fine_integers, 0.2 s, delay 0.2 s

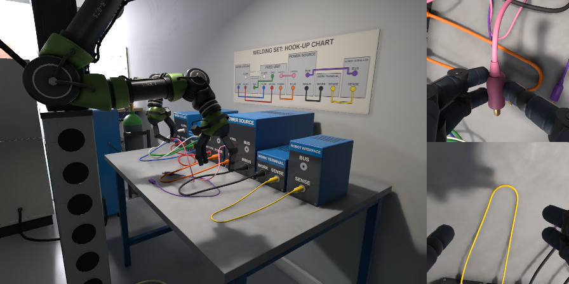R 230 -289 1001, 6 2 -100, -30 95 0, 85, tips 0 -51 145, 12 50 146, -12 50 147. L 266 115 1000, 40 -9 -91, -90 -21 -38, 10, tips 0 12 144, 12 -17 146, -12 -14 147. Base. Camera -178 -875 1230, 55 81 -22, 83 -56 0
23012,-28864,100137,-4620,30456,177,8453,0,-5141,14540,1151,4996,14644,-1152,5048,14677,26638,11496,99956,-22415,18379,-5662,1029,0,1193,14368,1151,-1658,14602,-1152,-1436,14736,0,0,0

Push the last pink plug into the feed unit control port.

23050,-28872,100120,-4622,30465,177,8504,0,-5167,14538,1151,5032,14642,-1152,4991,14630,31056,13556,99866,-15595,22020,-5738,30,0,-1081,13091,1152,356,13783,-1151,874,13637,-19,-4,2
